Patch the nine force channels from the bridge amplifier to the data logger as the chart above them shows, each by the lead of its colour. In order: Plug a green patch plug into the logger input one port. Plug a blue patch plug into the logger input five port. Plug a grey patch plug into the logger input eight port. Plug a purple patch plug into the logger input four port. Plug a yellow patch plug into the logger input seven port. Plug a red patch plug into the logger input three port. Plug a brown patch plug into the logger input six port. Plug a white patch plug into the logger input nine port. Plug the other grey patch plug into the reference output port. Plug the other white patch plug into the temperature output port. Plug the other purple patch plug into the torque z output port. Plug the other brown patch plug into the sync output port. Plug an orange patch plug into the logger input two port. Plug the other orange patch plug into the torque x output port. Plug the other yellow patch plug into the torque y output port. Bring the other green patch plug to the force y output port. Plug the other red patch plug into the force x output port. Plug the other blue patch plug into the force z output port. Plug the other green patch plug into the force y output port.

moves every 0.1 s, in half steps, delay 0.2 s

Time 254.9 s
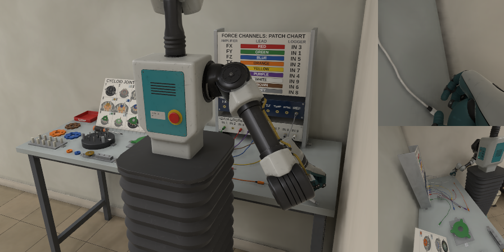C521 R607676520510598482587500549010t518529606i518565608m506543574r490541566l478539559e562617439

R496534504
R498532504
R498526504
R500516502
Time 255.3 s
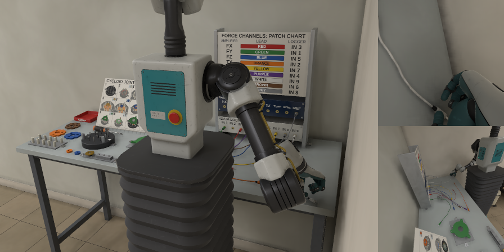C521 R607680520510598481588500547010t518529606i518565608m506543574r490541566l478539559e557621441

R498508502
hold
R498500502
hold
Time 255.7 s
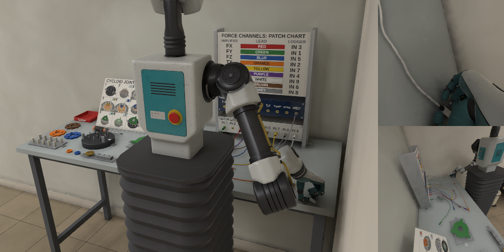C521 R607684520510598482588500547010t518529606i518565608m506543574r490541566l478539559e553624443

hold
R496496502500492500500
R494492501500486500500
R494492501500488500500
R498494502500494500500
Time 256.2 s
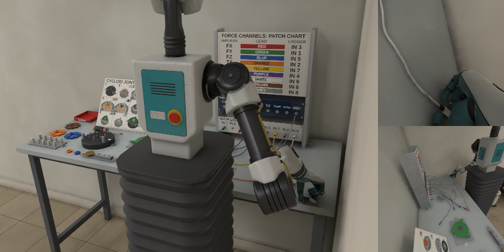C521 R607684520510598482587500550010t518529606i518565608m506543574r490541566l478539559e554623442

R498496504
hold
hold
R502500504500508500500
R504502504500514500500
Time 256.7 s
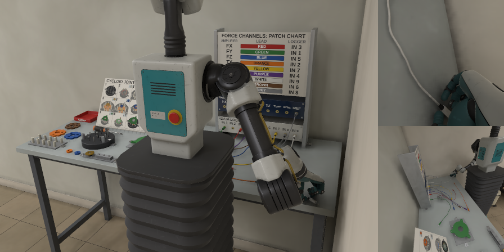C521 R606683520511598482584500554010t518529606i518565608m506543574r490541566l478539559e556621440

R502502502500512500500
hold
hold
hold
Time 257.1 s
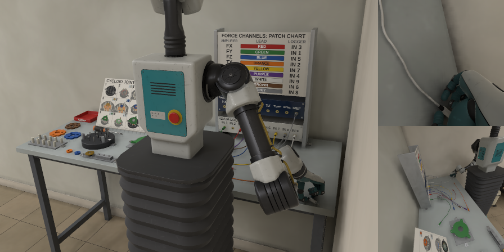C521 R607684520510598482588500548010t518529606i518565608m506543574r490541566l478539559e554623442

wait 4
R500498502t500505500i501495500
hold
Ri501495500
R498498502t500502500i500495500
Ri500495500
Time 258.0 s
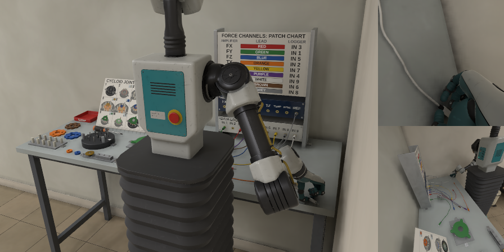C521 R607684520510598482588500548005t518533606i518561608m506543574r490541566l478539559e554623442

Rt500502500i500495500
Rt500503500i501495500
Rt500503500i501495500
Rt500499500i500499500
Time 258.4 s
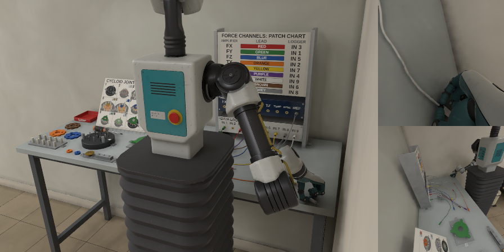C521 R607684520510598482588500548000t518535607i519555608m506543574r490541566l478539559e554623442

Rt500501498i500497498m500500499
Rt501506496i501493496m500500497r500500497l501500497
Rt501509496i502491495
Rm500500497r500500497
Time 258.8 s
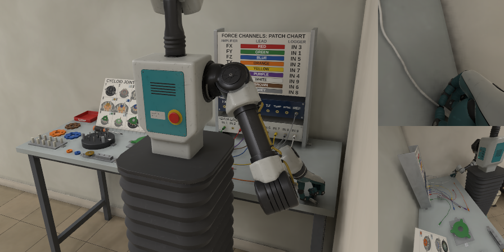C521 R607684520510598482588500548000t517535607i519553608m506543574r490541566l478539559e554623442

Rm500500497r500500497l501501498
Rm500500497l501501498
Rm500500497r500500497l500500498
Rm500500497r500500497l500500498
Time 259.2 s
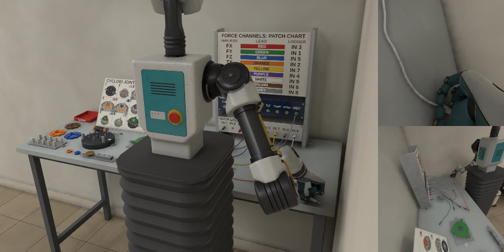C521 R607684520510598482588500548000t517537606i523552608m506543570r490540562l479539556e554623442

R498496502
R498480504t501508496m500500497r500501497l500501498
R499458508
R502432520498500500500
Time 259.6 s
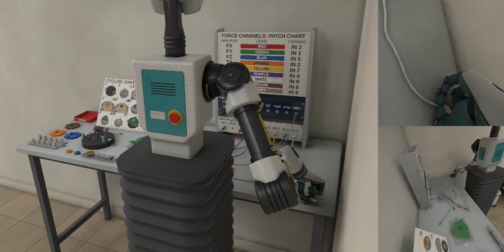C521 R607683520510598482588500548000t517537606i523552608m506543566r490541558l479540553e555622441

R503416532496498500500t501506497i498494496m500501498r499501499l500501499
R507408552492492503500t501503499i497496498m500501500r499501500l500501500
R512414567486486505500i498496497m500501502r500501501l500500501
R515428577483482508500t501505498i499494496r500500502
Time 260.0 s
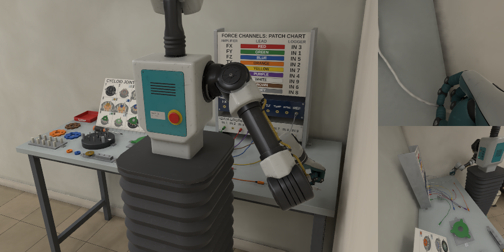C521 R608670524510598481587501549000t517537606i521552608m506544563r490542557l478541552e563619442

R513446577481478510500i501494496m500500501r500500501
R511462575481472512500t501504498i501495497m500500499
R509468578483468514500
R507474576485466513500t501504499
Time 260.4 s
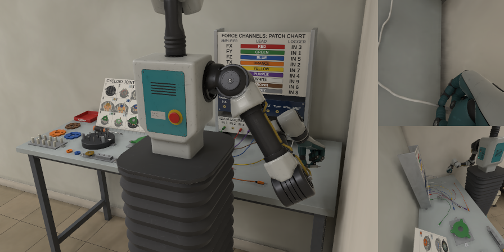C521 R611658537507595471580512559000t517537606i519553609m506544565r490542558l478541553e570628458

R505476576489464515500
R503478572491462515500
R500478570493462513500
R498478568495462511500
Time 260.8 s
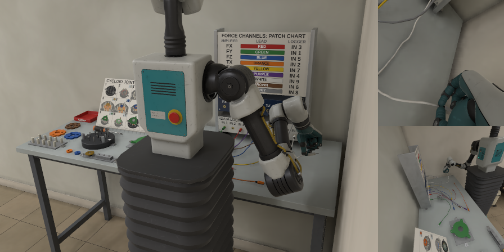C521 R612653551506593464562525574000t517537606i519553609m506544564r490542558l478541553e570636482

R496478567497462510500
R496478565499460510500t501504498m500500501
R494478563501460510500
R492478563503460510500
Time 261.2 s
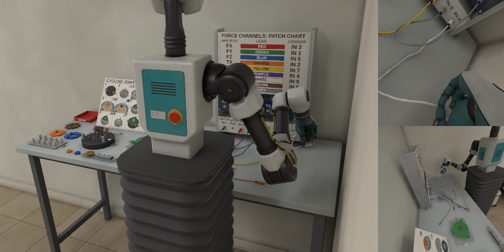C521 R612649566508592463536532588000t517537606i519553609m506544565r490542558l478541553e571637503

R489478561505460510500t501505498i501494496m500500499r500501499l500500499
R489478559507460507500t501506498i501493496r500501498
R489478557509462505500t502507497i502493495m500501498l500501499
R487478555509462505500i502492495
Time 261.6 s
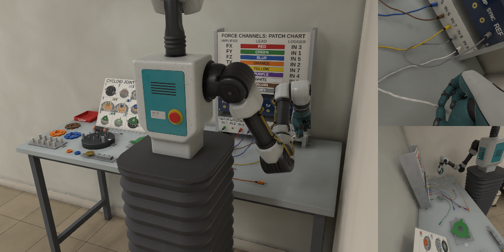C521 R611646577512594467511532594000t517537606i519553609m506544565r490542558l478541552e572635512

R487478555511460505500t502508496i502491494
R485480554510460503500l501500499
R485480554512462501500
R485480552512462501500
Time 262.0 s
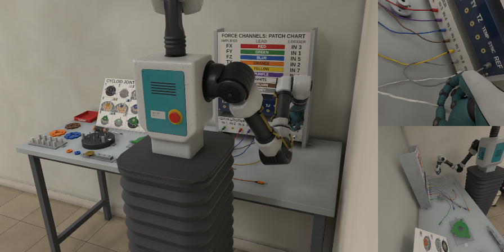C521 R609642590517596477481526595000t517537606i519553609m506545563r490543556l478542551e573631523

R483480552514462501500
R482482550516462501500
R482484548516462499500
R482484548516462499500
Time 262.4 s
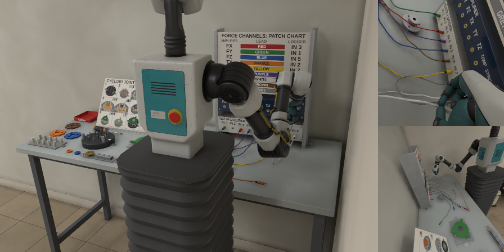C521 R607639599520597489460519590000t517537606i519553609m506545563r490543556l478542551e572629528

R480486548516462499500
R480488546518464496500
R478490546520464496500
R478490546520464496500
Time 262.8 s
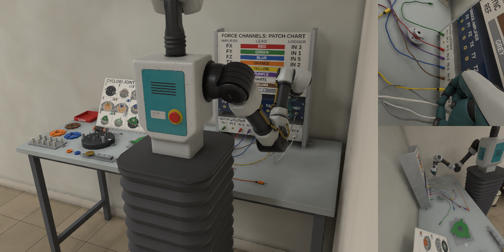C521 R604637610522597504438510578000t517537606i519553609m506545563r490543556l478542551e572626534

R476492546520464496500i502492495
R476494550520464494500i502491494
R477502552520466494500
R483520554516474495500t501508496
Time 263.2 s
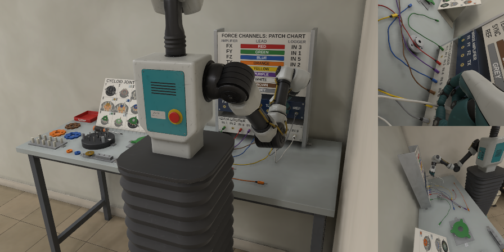C521 R600636620522595523421503562000t517538606i521552609m506545563r490543556l478542551e571624538

R491540551512482497500i501492495
R498548540t502507497r500501499
R500542524
R501524508t502508496i502491494
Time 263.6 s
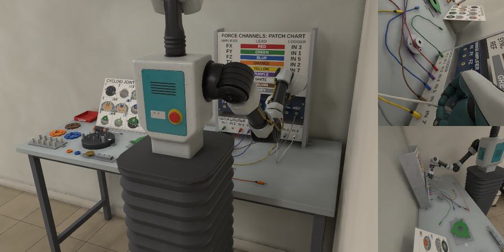C521 R598642632519592535412500548000t517537606i519552609m506545563r490543556l478542551e568621545

Rt502507497i502492495
R498498498t501505498i501494496
Rt501504499i500495497r500499501l500500501
Rt501504498m500499501
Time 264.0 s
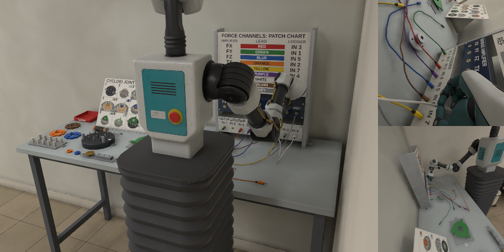C521 R598646633519592535412500548000t517537606i521552609m506545563r490543556l478542550e568621545

Rr500499502l500499502
Rm500499502
R496494498
hold
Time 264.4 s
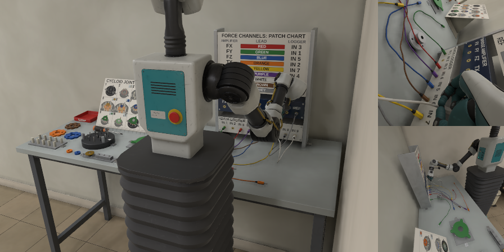C521 R598646633520592535412500548000t517537606i519553609m506544564r490542557l478541552e568621545

R496494498
hold
hold
R501500506502504500500
R503502512502510500500
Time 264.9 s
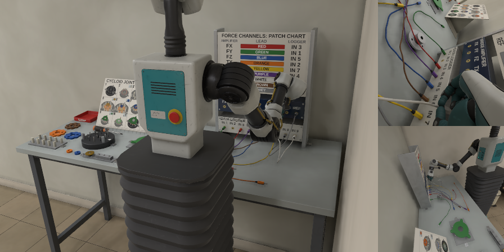C521 R598646633520592535412500548000t517537606i519553609m506544565r490542558l478541552e568621545

R503500514
R501496510
R503496508
R503496506
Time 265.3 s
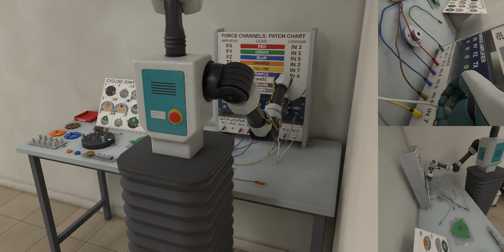C521 R599646635521591535414500552000t517537606i519553609m506544565r490542558l478541552e567620546

R504496504
R502496502
R498490498502500498500
R491482495506500495500i501494496
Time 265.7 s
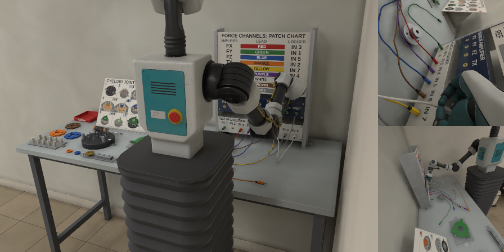C521 R600646636521591535414500552000t517537606i519553609m506544565r490542558l478541552e568619547

R491480495508500495500i501495496
R494482497508498495500
R496484498508498495500i501494496
R498484498508498495500t500506498m500501499r500500499
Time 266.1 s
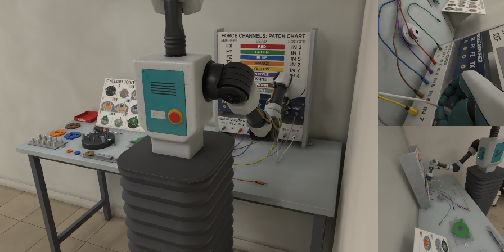C521 R599644636523590538414500552000t518537606i519553609m506544565r490542558l478541553e567621546

R498482498508500495500t501507497i502492495l500501499
R498482500508500495500t501508497m500501498r499501498
R496482500508498495500t501509496i502491494
R496486500506498497500i500490493
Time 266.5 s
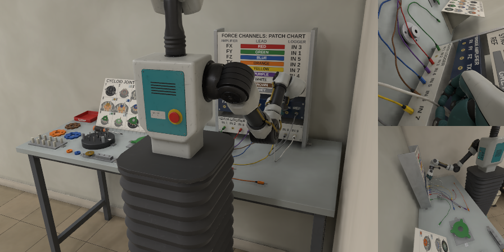C521 R599642635525587543414500551000t518537607i520553609m506545564r490542557l478541552e567622544

R498492502504498498500t500509495
Ri498492494l501500499
R496500504
hold
